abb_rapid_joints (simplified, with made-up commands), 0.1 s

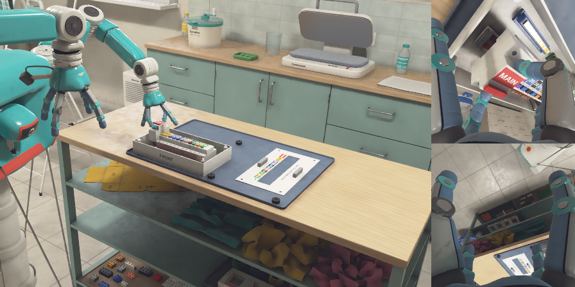R joints 129 58 -95 102 -50 87 154, 392 -149 367, 0 0 -100, 0 100 0, 126, tips 0 -73 123, 72 0 123, 0 72 123, -72 0 123. L joints 76 114 -100 121 -85 45 91, 343 503 105, 26 -9 -96, 32 95 0, 38, tips 0 26 121, 85 0 118, 0 -25 122, -82 0 119. Torso joints 449. Base. Camera 941 -1024 756, -22 89 -40, 97 26 4
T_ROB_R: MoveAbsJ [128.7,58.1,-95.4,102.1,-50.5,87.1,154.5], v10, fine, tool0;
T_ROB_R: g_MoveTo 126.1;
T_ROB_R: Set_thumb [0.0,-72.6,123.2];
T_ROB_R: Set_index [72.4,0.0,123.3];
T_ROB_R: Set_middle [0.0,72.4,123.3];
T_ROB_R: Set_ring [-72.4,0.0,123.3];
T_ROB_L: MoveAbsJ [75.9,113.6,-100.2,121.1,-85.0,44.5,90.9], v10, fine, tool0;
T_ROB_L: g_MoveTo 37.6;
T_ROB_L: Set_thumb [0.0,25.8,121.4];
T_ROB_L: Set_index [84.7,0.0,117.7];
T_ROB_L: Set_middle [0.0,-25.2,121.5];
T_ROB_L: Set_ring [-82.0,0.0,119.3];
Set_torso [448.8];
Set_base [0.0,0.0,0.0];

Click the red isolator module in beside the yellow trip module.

T_ROB_L: MoveAbsJ [74.0,111.7,-101.2,120.3,-87.3,42.0,92.4], v150, fine, tool0;
T_ROB_L: g_MoveTo 22.9;
T_ROB_L: Set_thumb [0.0,-10.1,95.9];
T_ROB_L: Set_index [85.2,0.0,117.4];
T_ROB_L: Set_middle [0.0,20.6,80.8];
T_ROB_L: Set_ring [-81.8,0.0,119.5];
Set_base [-0.1,0.0,0.0];
